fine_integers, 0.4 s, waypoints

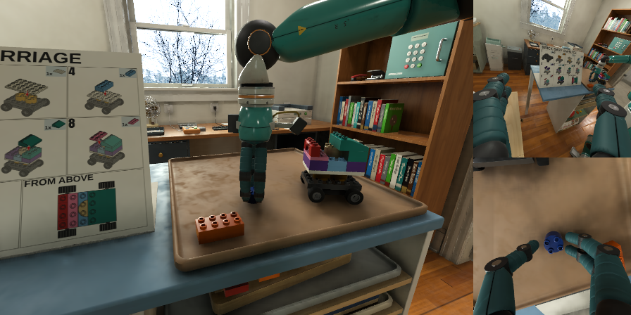R 409 -348 912, 1 0 -100, -61 79 0, 41, tips 0 -29 146, 12 28 146, -12 28 146. L 422 455 1198, 58 -79 -19, -76 -61 22, 126, tips 0 75 145, 12 -74 147, -12 -74 147. Base. Head -45 17. Camera 174 -66 1080, 67 -68 -29, -71 -70 0
40874,-34816,91178,-10123,29665,-14,4061,0,-2947,14563,1151,2839,14629,-1152,2810,14625,42152,45543,119833,18759,-6967,13749,12610,0,7515,14544,1151,-7409,14652,-1152,-7410,14653,0,0,0,-7909,2967

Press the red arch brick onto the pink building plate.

40877,-34752,91037,-10232,29571,24,3177,0,-2447,14563,1152,2439,14629,-1151,2410,14625,42180,45516,119881,18778,-7047,13700,12610,0,7515,14544,1151,-7410,14652,-1152,-7410,14652,29,-30,-1,-7904,2967
